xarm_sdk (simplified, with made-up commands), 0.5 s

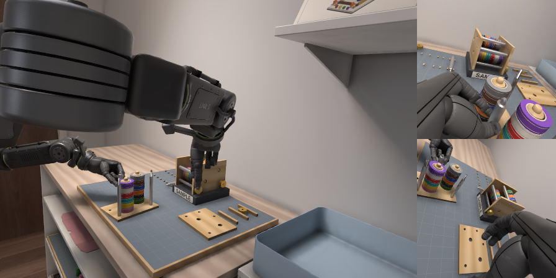R 410 -324 191, 0 0 -100, 62 79 0, 53, tips 13 6 104, 20 72 105, 5 72 105, -8 34 56, -18 32 50. L 374 -10 92, 6 -85 -52, -100 -8 3, 3, tips 13 -27 105, 13 -47 106, 5 -37 56, -8 -35 50, -18 -34 46. Base. Camera 19 -768 401, 67 71 -20, 73 -68 6
right.set_servo_cartesian([410.5, -324.2, 190.8, 180.0, -0.2, 142.0])
right.set_gripper_position(564)
right.move_thumb(12.9, 6.1, 104.4)
right.move_index(20.2, 72.1, 105.3)
right.move_middle(5.0, 72.2, 105.4)
right.move_ring(-8.2, 33.6, 55.6)
right.move_little(-18.2, 32.3, 50.3)
left.set_servo_cartesian([374.2, -10.3, 92.2, 176.9, -58.5, -82.6])
left.set_gripper_position(31)
left.move_thumb(12.8, -26.5, 104.9)
left.move_index(13.3, -47.4, 106.1)
left.move_middle(5.0, -36.8, 56.4)
left.move_ring(-8.2, -34.9, 50.4)
left.move_little(-18.3, -34.2, 45.7)
base.move(0.0, 0.0, 0.0)

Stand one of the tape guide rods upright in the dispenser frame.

right.set_servo_cartesian([410.4, -324.0, 190.9, 180.0, -0.2, 142.0])
right.set_gripper_position(567)
right.move_thumb(13.1, 6.2, 104.4)
right.move_index(20.1, 71.4, 105.3)
right.move_middle(4.9, 72.4, 105.4)
right.move_ring(-8.2, 33.7, 55.1)
right.move_little(-18.1, 32.3, 50.4)
left.set_servo_cartesian([374.1, -10.8, 88.0, 176.9, -58.5, -82.6])
left.set_gripper_position(0)
left.move_thumb(13.0, -31.5, 103.9)
left.move_index(14.3, -42.4, 105.0)
left.move_middle(5.0, -36.7, 57.4)
left.move_little(-18.0, -34.2, 45.8)
